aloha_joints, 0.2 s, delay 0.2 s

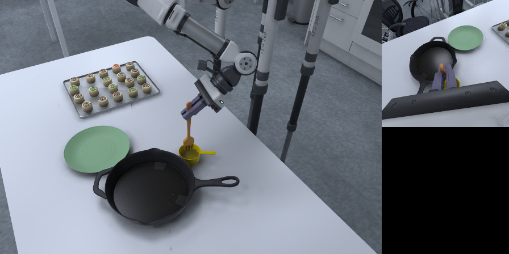R joints -10 108 -109 125 -116 106 -37, 563 330 953, 77 -15 -62, -18 -98 0, 6. Torso joints 663. Base. Camera 923 977 1590, -37 -63 -68, -87 50 0
[-0.168, 1.894, -1.907, 2.176, -2.017, 1.843, -0.638, 0.06, 0.663, 0.000, 0.000, 0.000]

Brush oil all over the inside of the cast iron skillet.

[-0.203, 1.832, -1.996, 2.151, -2.083, 1.818, -0.592, 0.00, 0.664, 0.000, 0.000, 0.000]
